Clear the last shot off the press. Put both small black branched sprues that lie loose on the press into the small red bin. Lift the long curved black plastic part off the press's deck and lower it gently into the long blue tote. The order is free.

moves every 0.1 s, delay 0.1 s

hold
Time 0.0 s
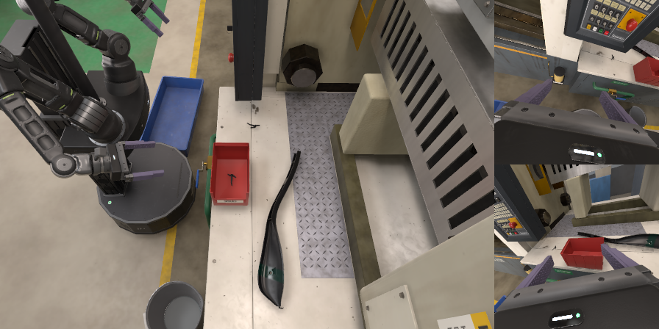C558 R426716387585539535537503407110e324645418 L405719567563576487493489401110e318651506

L501500500
R501500501
R501500501
L500500501
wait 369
R509503507500498501500
R519507514500497502496
R529512521500496503500
R536515526500494504485
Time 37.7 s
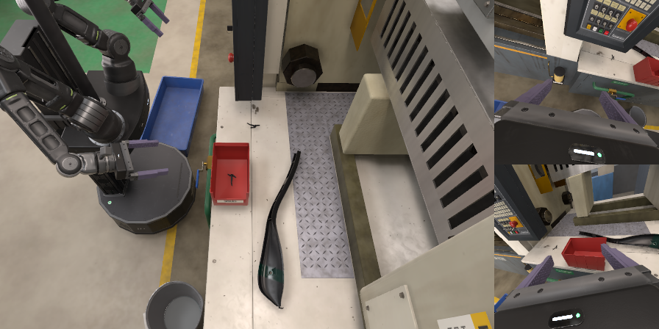C558 R432718391583540538540504408110e328644414 L405719567563576487493489401110e318651506

R539517530499494505500
R538518532499495504474
R536518535499497503500
R535519536499497503479
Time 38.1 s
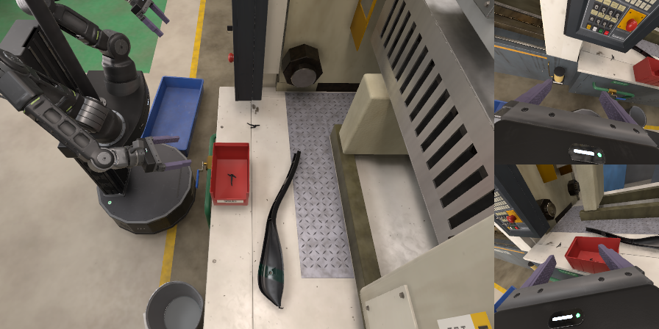C558 R449726404577546545548506412090e341642406 L406719567563576487493489401110e318651506

R533519537498498503500
R532519538498499502486
R530519539498499502500
R529520539498499502495
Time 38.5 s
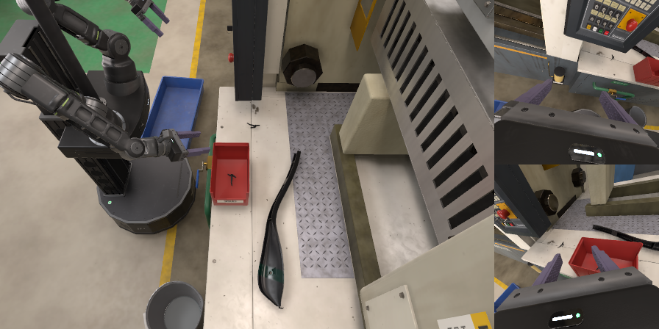C558 R463735420573550547551506414062e357642402 L406719567563576487493489401110e318651506

R528521539498500501500
R528521540497501501500
R527521540497501501500
R527522539497500501500
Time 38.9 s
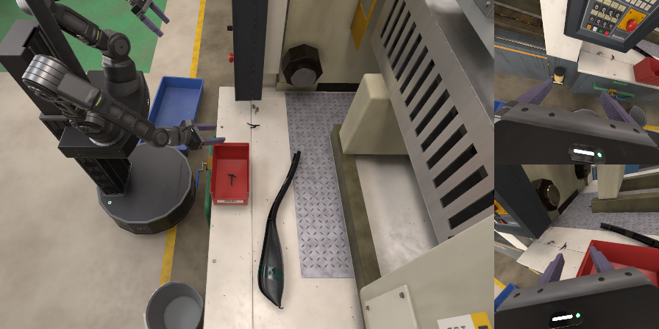C558 R476744438571554545551505414060e375644404 L406719567563576487493489401110e318651506

R527523538497500501500 L500500500
R527524539498500501500
R526525538498501502500
R526526537497501502500
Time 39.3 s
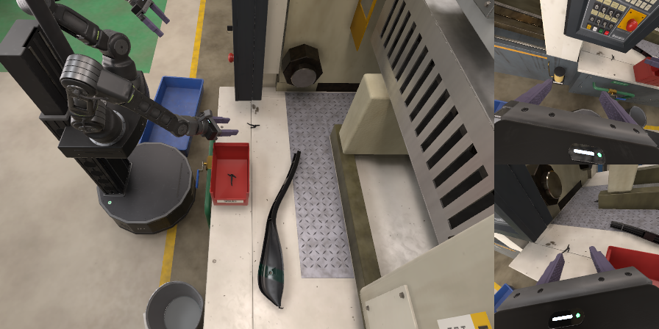C558 R488755455569557544552503415060e395649413 L406719567563576487493489401110e318651506

R526526536497501501500
R525527536497501501500
R525526535498500501500
R523524532498500501500
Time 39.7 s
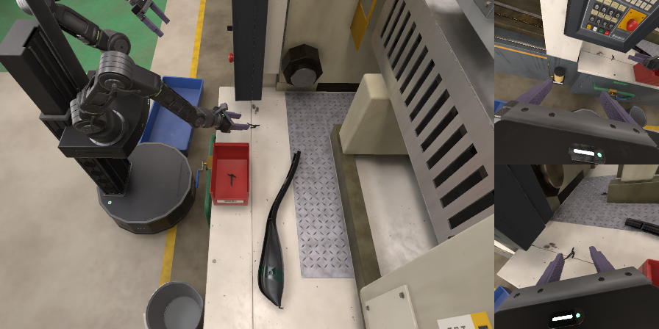C558 R499767471567561541551501414060e410658427 L406719567563576487493489401110e318651506

R518519524
R512512516499501500500
R506506507499501500500
hold
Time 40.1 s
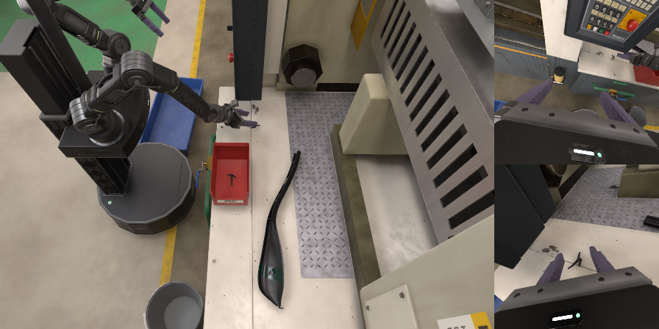C558 R507775481567563540551501414060e416664435 L406719567563576487493489401110e318651506

hold
hold
hold
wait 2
R499498499
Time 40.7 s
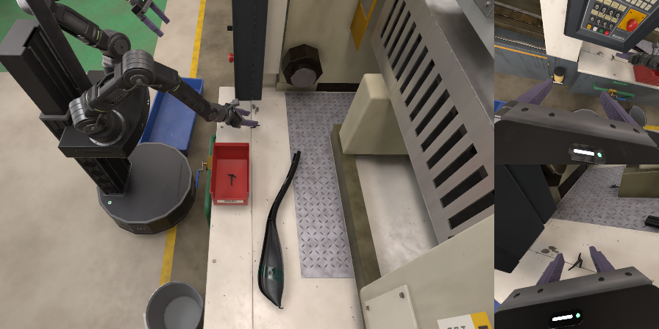C558 R507775481567563540551500414060e416664435 L406719567563576487493489401110e318651506

hold
hold
hold
hold
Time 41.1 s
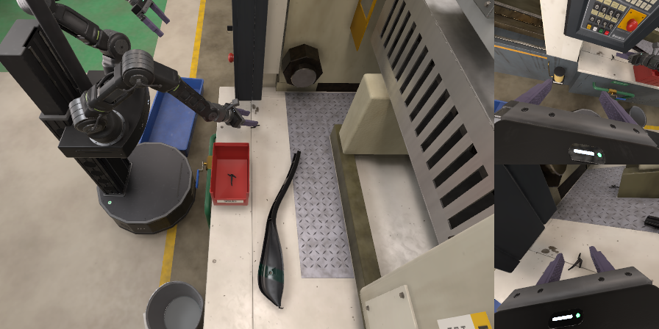C558 R507775480567563540551500414060e415663435 L406719567563576487493489401110e318651506

hold
hold
hold
hold
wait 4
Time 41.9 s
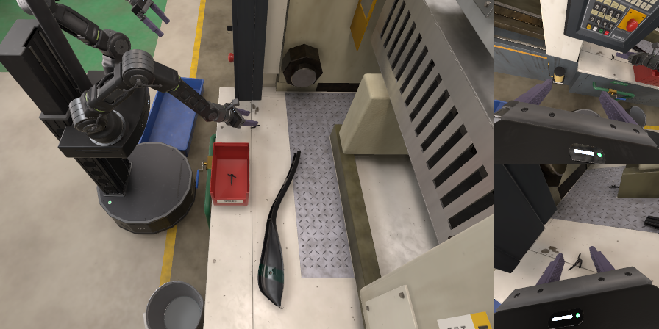C558 R507775480567563540551500414060e415663435 L406719567563576487493489401110e318651506

hold
hold
hold
hold
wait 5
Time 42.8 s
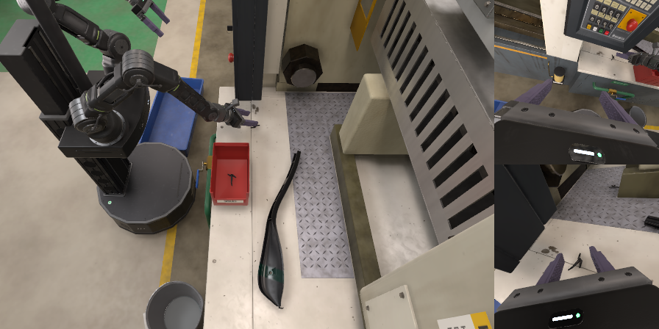C558 R507775480567563540551500414060e415663435 L406719567563576487493489401110e318651506

hold
hold
hold
hold
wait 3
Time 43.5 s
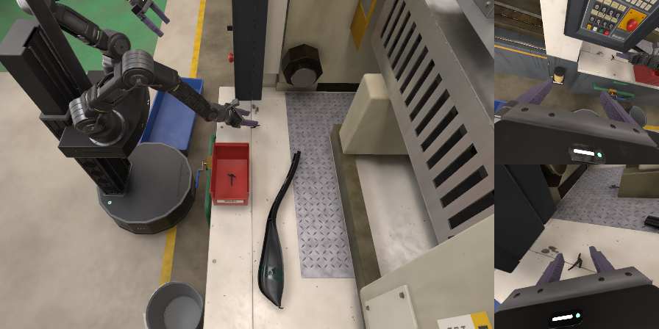C558 R507775480567563540551500414060e415663435 L406719567563576487493489401110e318651506

hold
hold
hold
hold
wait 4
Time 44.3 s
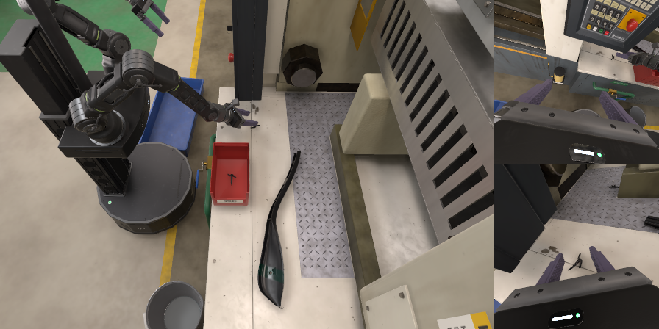C558 R507775480567563540551500414060e415663435 L406719567563576487493489401110e318651506

hold
hold
hold
hold
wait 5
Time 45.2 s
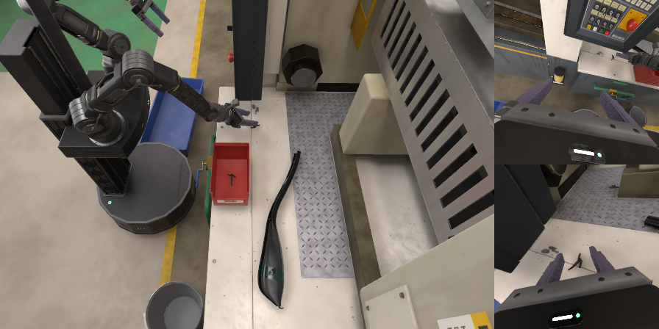C558 R507775480567563540551500414060e415663435 L406719567563576487493489401110e318651506

hold
hold
hold
hold
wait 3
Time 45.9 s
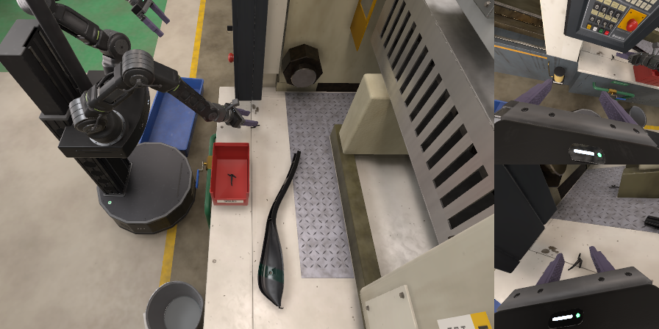C558 R507775480567563540551500414060e415663435 L406719567563576487493489401110e318651506

hold
hold
hold
hold
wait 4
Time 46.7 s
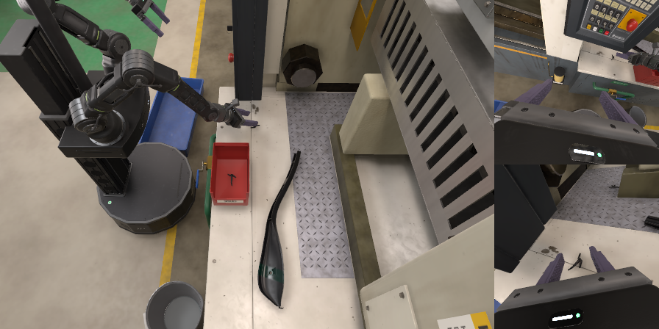C558 R507775480567563540551500414060e415663435 L406719567563576487493489401110e318651506

hold
hold
hold
hold
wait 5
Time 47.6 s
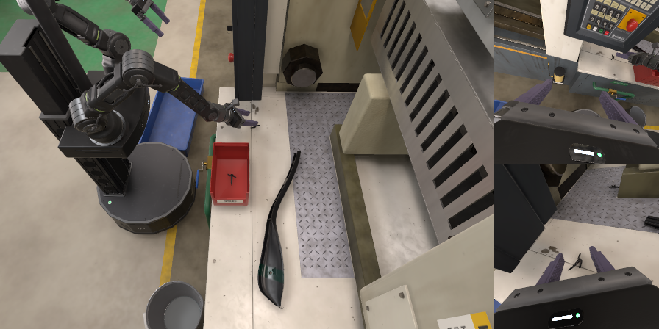C558 R507775480567563540551500414060e415663435 L406719567563576487493489401110e318651506

hold
hold
hold
hold
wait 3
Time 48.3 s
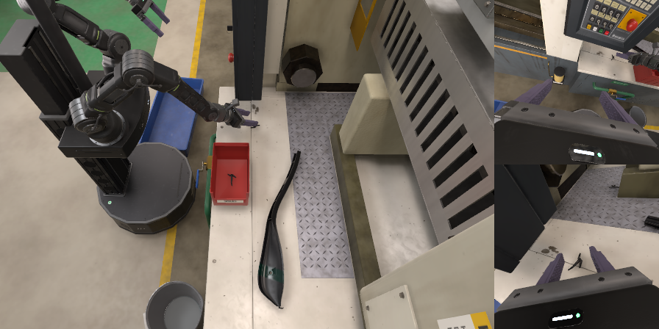C558 R507775480567563540551500414060e415663435 L406719567563576487493489401110e318651506

hold
hold
hold
hold
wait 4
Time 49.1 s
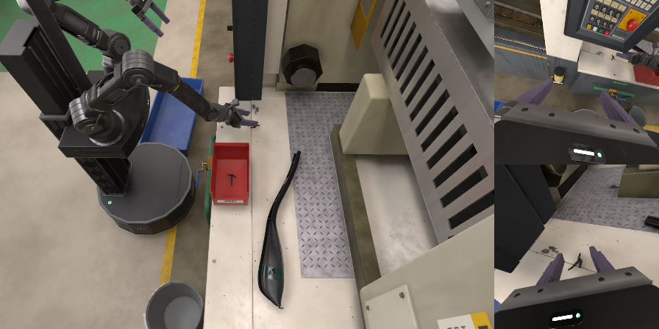C558 R507775480567563540551500414060e415663435 L406719567563576487493489401110e318651506

hold
hold
hold
hold
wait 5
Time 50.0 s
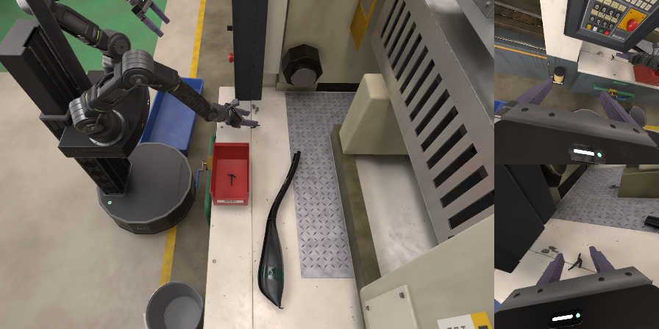C558 R507775480567563540551500414060e415663435 L406719567563576487493489401110e318651506

hold
hold
hold
hold
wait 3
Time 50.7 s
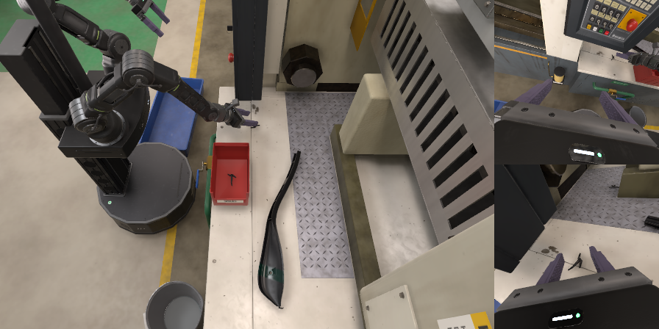C558 R507775480567563540551500414060e415663435 L406719567563576487493489401110e318651506

hold
hold
hold
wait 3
R505509503500500500486
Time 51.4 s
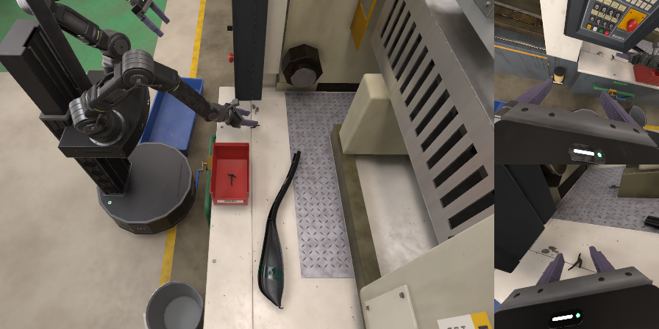C558 R507775480567563540551500414060e415663435 L406719567563576487493489401110e318651506

R510518506500500500472
R511522507
R510521506
R507517505
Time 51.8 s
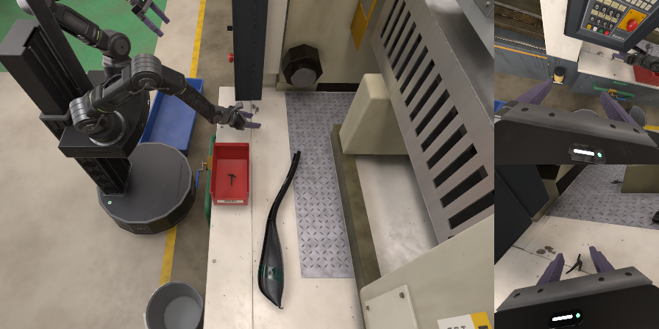C558 R511783483567563540551500414055e420669438 L406719567563576487493489401110e318651506

R505513503
R503511502
R502510501
R501506500
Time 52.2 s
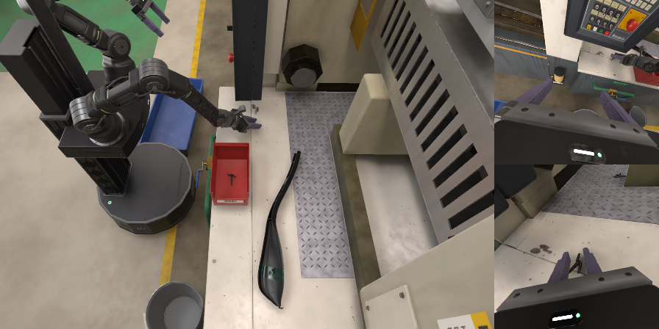C558 R514790484567563540551500414032e424676441 L406719567563576487493489401110e318651506

hold
R500500501
hold
hold
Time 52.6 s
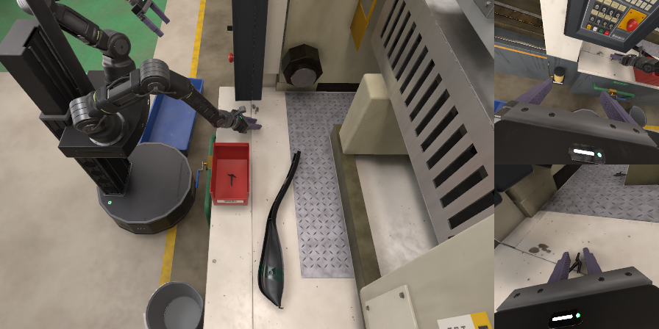C558 R514790485567563540551500414032e424677441 L406719567563576487493489401110e318651506

hold
hold
hold
hold
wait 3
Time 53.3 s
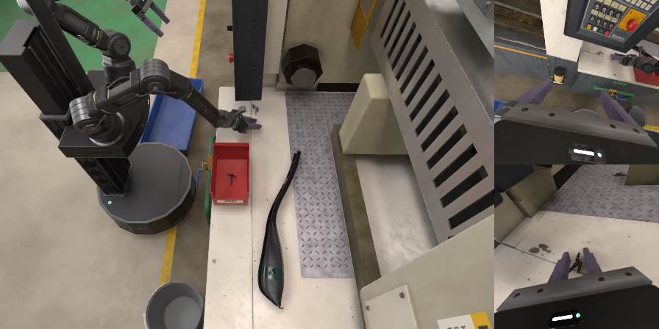C558 R514790485567563540551500414032e424676441 L406719567563576487493489401110e318651506

hold
hold
hold
hold
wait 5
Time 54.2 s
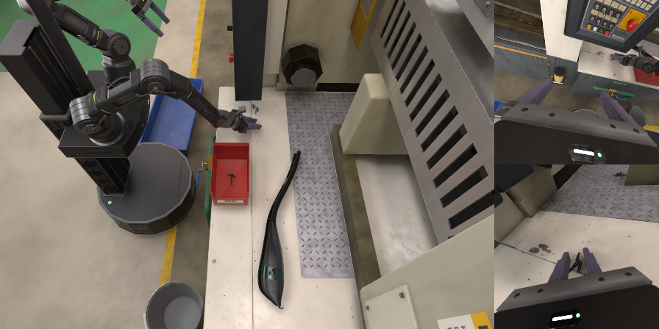C558 R514790485567563540551500414032e424676441 L406719567563576487493489401110e318651506

hold
hold
hold
hold
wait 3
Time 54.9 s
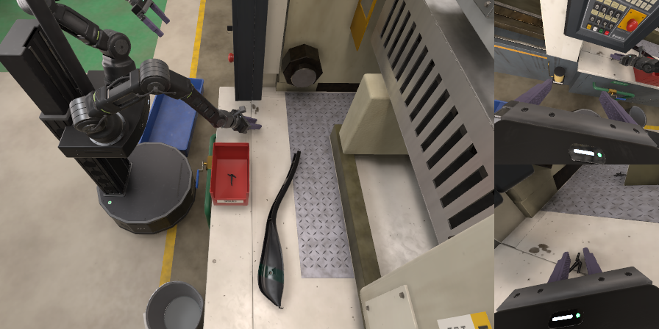C558 R514790485567563540551500414032e424676441 L406719567563576487493489401110e318651506

hold
hold
hold
hold
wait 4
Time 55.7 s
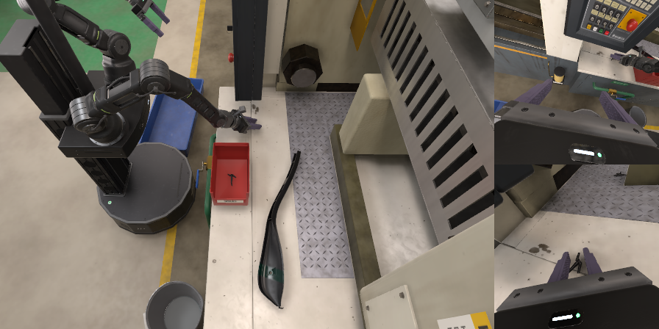C558 R514790485567563540551500414032e424676441 L406719567563576487493489401110e318651506

hold
hold
hold
hold
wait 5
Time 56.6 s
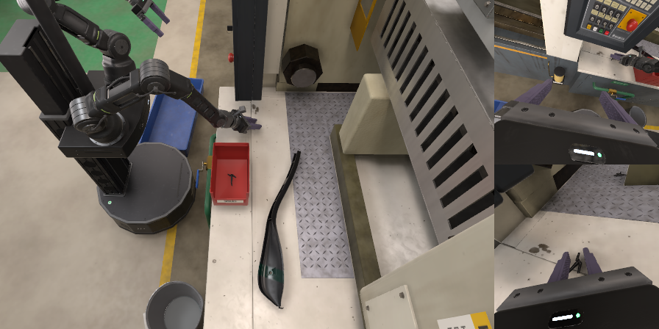C558 R514790485567563540551500414032e424676441 L406719567563576487493489401110e318651506

hold
hold
hold
hold
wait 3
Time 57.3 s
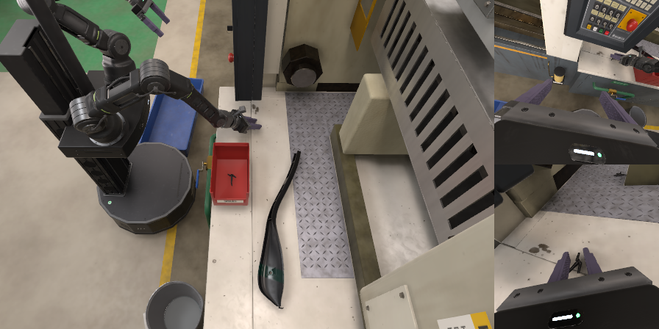C558 R514790485567563540551500414032e424676441 L406719567563576487493489401110e318651506

hold
hold
hold
hold
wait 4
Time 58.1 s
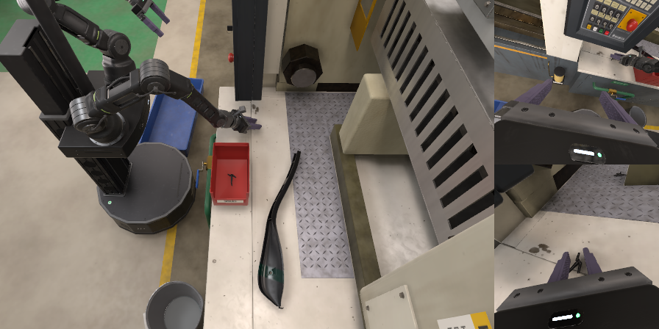C558 R514790485567563540551500414032e424676441 L406719567563576487493489401110e318651506

hold
hold
hold
hold
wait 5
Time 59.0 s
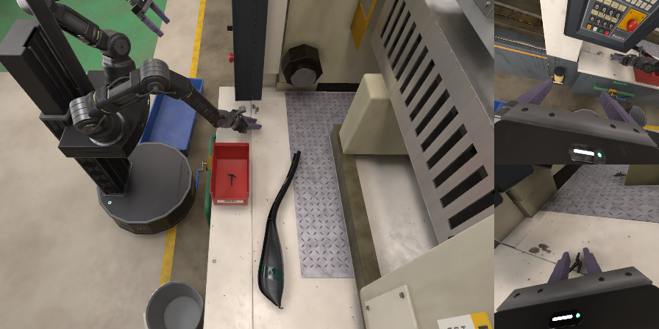C558 R514790485567563540551500414032e424676441 L406719567563576487493489401110e318651506

hold
hold
hold
hold
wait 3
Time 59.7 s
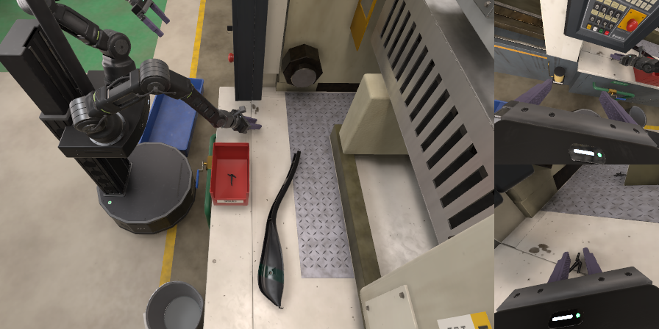C558 R514790485567563540551500414032e424676441 L406719567563576487493489401110e318651506

hold
hold
hold
hold
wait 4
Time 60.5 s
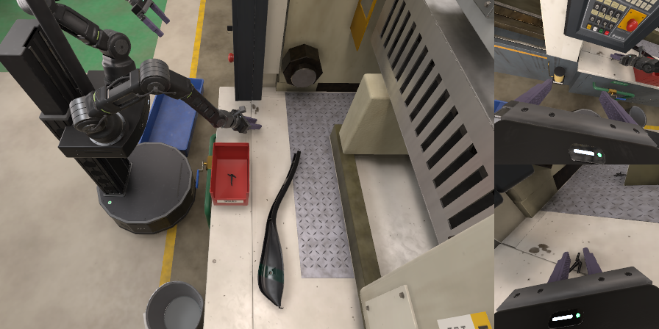C558 R514790485567563540551500414032e424676441 L406719567563576487493489401110e318651506

hold
hold
hold
hold
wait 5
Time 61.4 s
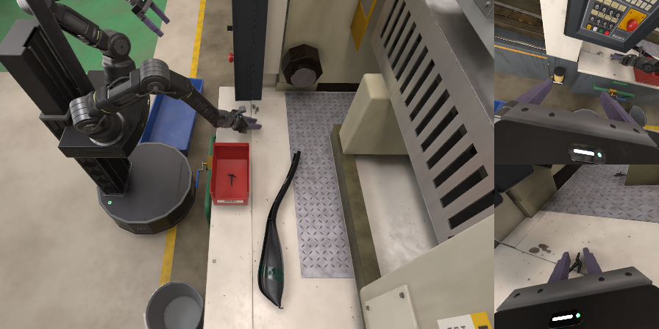C558 R514790485567563540551500414032e424676441 L406719567563576487493489401110e318651506

hold
hold
hold
hold
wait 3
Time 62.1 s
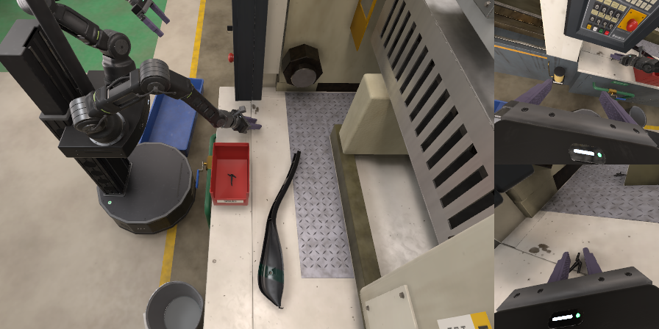C558 R514790485567563540551500414032e424676441 L406719567563576487493489401110e318651506

hold
hold
R499499500500500500468
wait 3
R500499499
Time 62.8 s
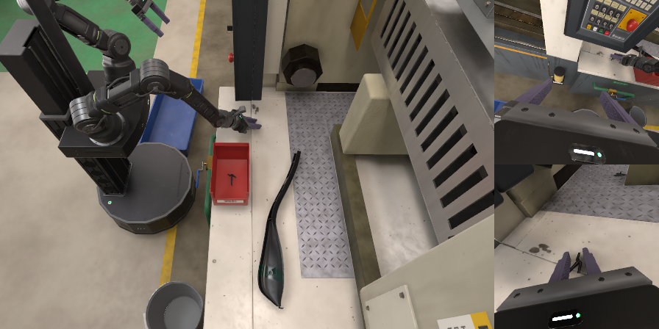C558 R513790485567563540551500414025e424676441 L406719567563576487493489401110e318651506

hold
hold
R499499500
R498497500
R495489497
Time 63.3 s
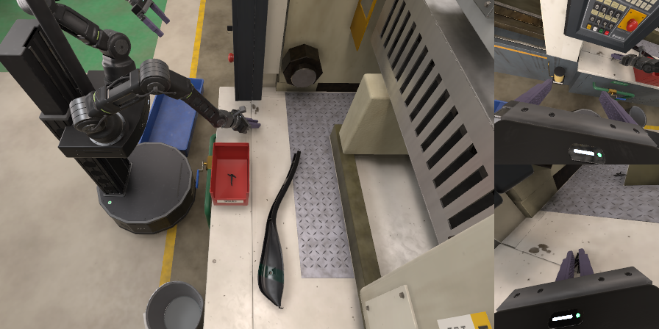C558 R513790484567563540551500414013e424676441 L406719567563576487493489401110e318651506

R492479494
R487469492
R484464492
R487469493
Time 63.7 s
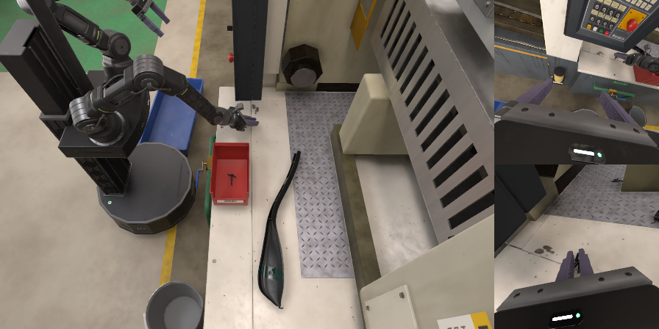C558 R509779482567563540551500414013e417665437 L406719567563577487493489401110e318651506

R491478494
R495488497
hold
hold
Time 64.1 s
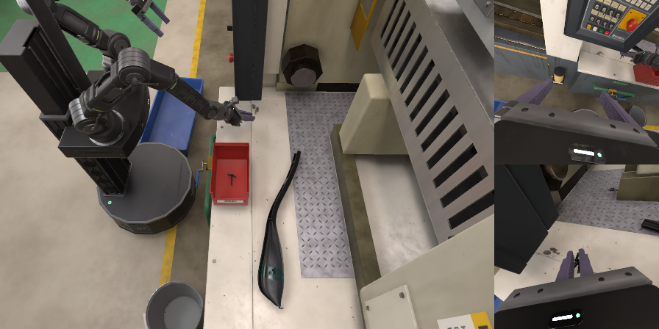C558 R506771480567563540551500414013e413661434 L406719567563576487493489401110e318651506

hold
hold
hold
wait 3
R499499500
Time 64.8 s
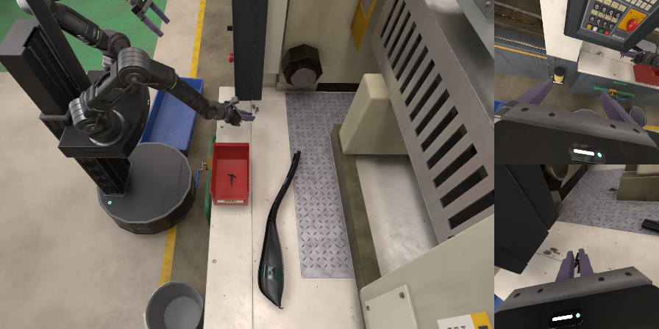C558 R506771480567563540551500414013e413661434 L406719567563576487493489401110e318651506

hold
hold
hold
hold
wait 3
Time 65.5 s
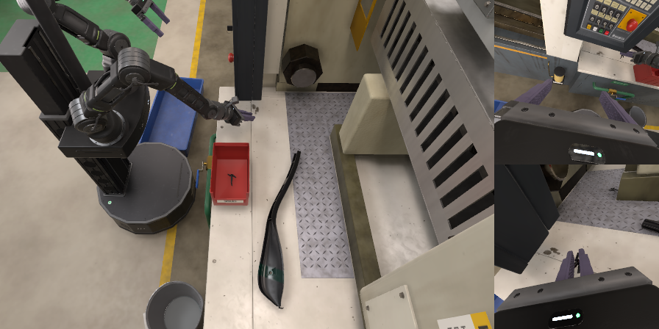C558 R506771480567563540551500414013e413661434 L406719567563576487493489401110e318651506

hold
hold
hold
hold
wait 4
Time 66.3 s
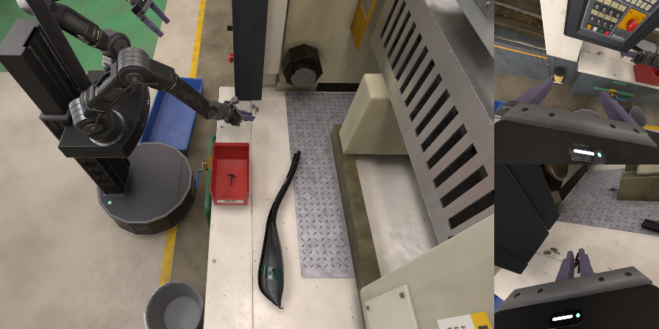C558 R506771480567563540551500414013e413661434 L406719567563576487493489401110e318651506

hold
hold
hold
hold
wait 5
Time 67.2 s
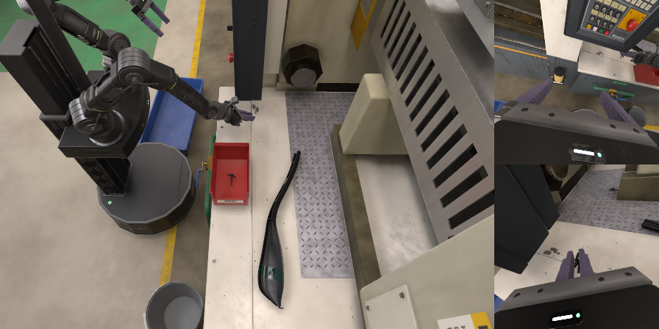C558 R506771480567563540551500414013e413661434 L406719567563576487493489401110e318651506

hold
hold
hold
hold
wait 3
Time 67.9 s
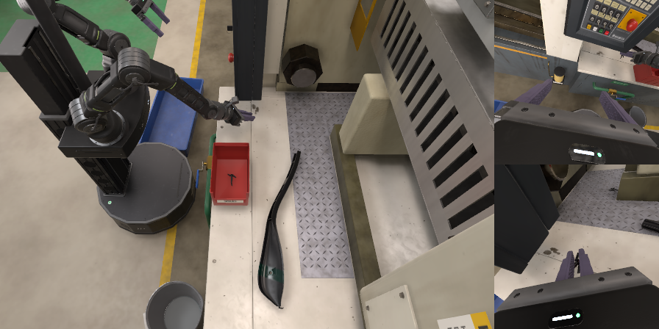C558 R506771480567563540551500414013e413661434 L406719567563576487493489401110e318651506

hold
hold
hold
hold
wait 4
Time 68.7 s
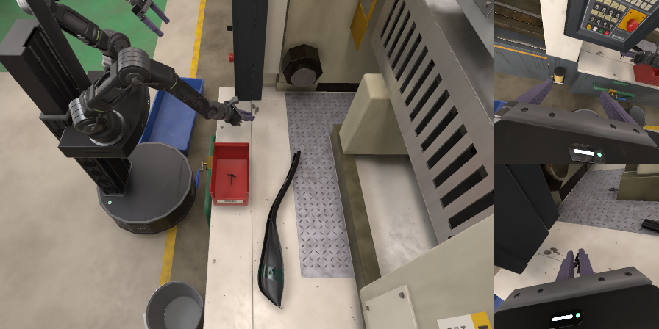C558 R506771480567563540551500414013e413661434 L406719567563576487493489401110e318651506

hold
hold
hold
hold
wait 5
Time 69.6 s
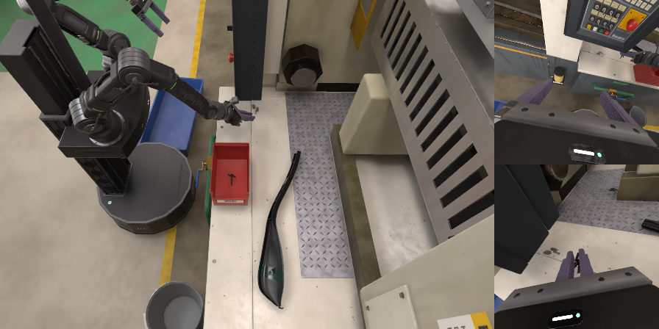C558 R506771480567563540551500414013e413661434 L406719567563576487493489401110e318651506

hold
hold
hold
hold
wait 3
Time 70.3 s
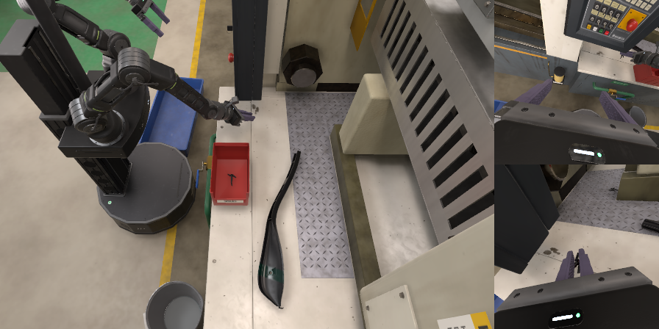C558 R506771480567563540551500414013e413661434 L406719567563576487493489401110e318651506

hold
hold
hold
hold
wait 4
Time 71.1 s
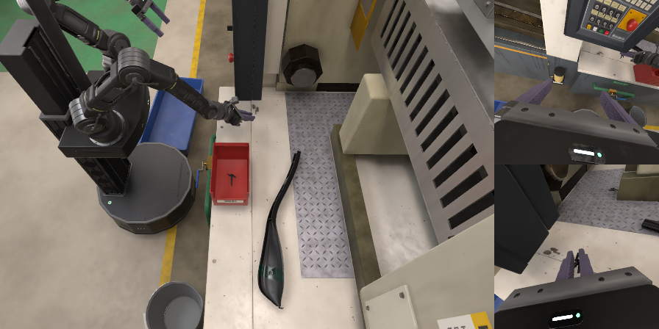C558 R506771480567563540551500414013e413661434 L406719567563576487493489401110e318651506

R497494491499502502500
R494488481498504505500
R492482471497505508500
R490479464496506510500
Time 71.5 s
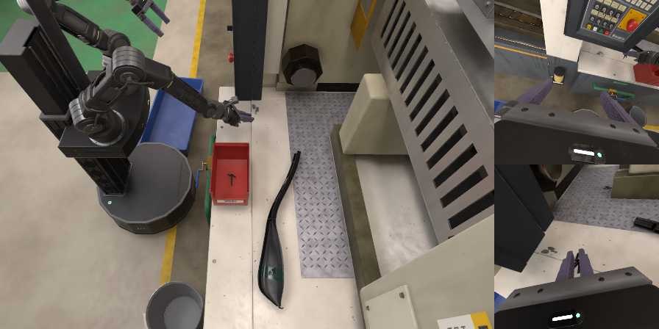C558 R504767473564568535546501411013e409656429 L406719567563576487493489401110e318651506

R488477458495508512500
R487476456495509513500
R490481466496507510500
R495492484498503505500
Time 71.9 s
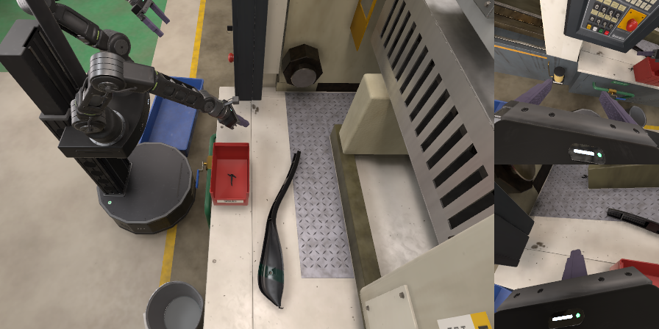C558 R499757456556580523535502407000e399651415 L406719567563576487493489401110e318651506

R499499497
hold
hold
hold
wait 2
